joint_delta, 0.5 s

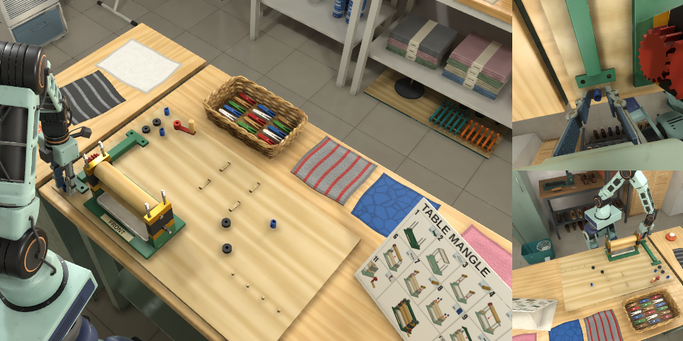R joints -8 34 20 121 -8 34 47, 355 185 42, -17 5 -98, -26 -97 0, 35. Torso joints 415. Base. Camera -270 -619 1253, 58 20 -79, 37 -93 3

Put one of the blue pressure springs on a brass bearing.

R501500500500500501499475 B500500500
